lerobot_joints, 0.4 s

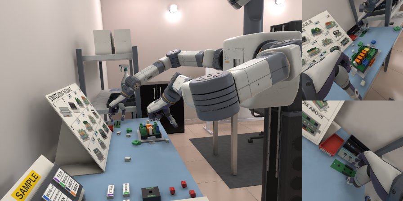R joints 100 61 -123 89 69 -36 44, 625 -392 34, 0 0 -100, 100 -1 0, 27, tips 15 18 124, 15 75 125, 6 44 74, -10 40 66, -21 39 60. L joints 77 31 -91 124 42 -61 77, 433 -56 84, -6 -26 -96, -86 50 -8, 49, tips 7 29 113, 20 -34 76, 7 -36 79, -10 -33 67, -20 -34 60. Torso joints 633. Base. Camera 560 860 351, -11 -98 -18, -99 12 -6
{"right_j1.pos": 100.2, "right_j2.pos": 61.2, "right_j3.pos": -122.6, "right_j4.pos": 89.4, "right_j5.pos": 68.7, "right_j6.pos": -35.7, "right_j7.pos": 43.7, "right_grip.pos": 28, "right_thumb_x.pos": 15.0, "right_thumb_y.pos": 17.8, "right_thumb_z.pos": 124.1, "right_index_x.pos": 15.4, "right_index_y.pos": 75.4, "right_index_z.pos": 125.4, "right_middle_x.pos": 6.1, "right_middle_y.pos": 43.8, "right_middle_z.pos": 74.1, "right_ring_x.pos": -9.9, "right_ring_y.pos": 40.2, "right_ring_z.pos": 66.0, "right_little_x.pos": -21.2, "right_little_y.pos": 39.4, "right_little_z.pos": 59.7, "left_j1.pos": 77.0, "left_j2.pos": 30.6, "left_j3.pos": -91.1, "left_j4.pos": 124.3, "left_j5.pos": 41.7, "left_j6.pos": -61.3, "left_j7.pos": 77.1, "left_grip.pos": 51, "left_thumb_x.pos": 6.6, "left_thumb_y.pos": 29.5, "left_thumb_z.pos": 113.2, "left_index_x.pos": 19.6, "left_index_y.pos": -33.5, "left_index_z.pos": 75.8, "left_middle_x.pos": 7.4, "left_middle_y.pos": -35.9, "left_middle_z.pos": 78.9, "left_ring_x.pos": -10.0, "left_ring_y.pos": -32.5, "left_ring_z.pos": 66.7, "left_little_x.pos": -20.1, "left_little_y.pos": -34.2, "left_little_z.pos": 59.9, "t1.pos": 632.8, "forward.pos": 0.0, "left.pos": 0.0, "turn_left.pos": 0.0}

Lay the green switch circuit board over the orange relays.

{"right_j1.pos": 98.2, "right_j2.pos": 60.2, "right_j3.pos": -123.8, "right_j4.pos": 87.8, "right_j5.pos": 67.2, "right_j6.pos": -32.6, "right_j7.pos": 45.0, "right_grip.pos": 28, "right_thumb_x.pos": 15.1, "right_thumb_y.pos": 17.7, "right_thumb_z.pos": 124.1, "right_index_x.pos": 15.4, "right_index_y.pos": 75.4, "right_index_z.pos": 125.4, "right_middle_x.pos": 6.0, "right_middle_y.pos": 43.7, "right_middle_z.pos": 74.2, "right_ring_x.pos": -10.2, "right_ring_y.pos": 40.4, "right_ring_z.pos": 65.3, "right_little_x.pos": -20.9, "right_little_y.pos": 39.5, "right_little_z.pos": 59.7, "left_j1.pos": 76.7, "left_j2.pos": 30.6, "left_j3.pos": -91.2, "left_j4.pos": 124.2, "left_j5.pos": 41.3, "left_j6.pos": -61.2, "left_j7.pos": 77.2, "left_grip.pos": 51, "left_thumb_x.pos": 6.5, "left_thumb_y.pos": 29.6, "left_thumb_z.pos": 113.1, "left_index_x.pos": 19.6, "left_index_y.pos": -33.5, "left_index_z.pos": 75.8, "left_middle_x.pos": 7.4, "left_middle_y.pos": -35.8, "left_middle_z.pos": 78.9, "left_ring_x.pos": -10.3, "left_ring_y.pos": -32.5, "left_ring_z.pos": 65.8, "left_little_x.pos": -19.5, "left_little_y.pos": -34.3, "left_little_z.pos": 60.2, "t1.pos": 635.3, "forward.pos": 0.0, "left.pos": 0.0, "turn_left.pos": 0.0}
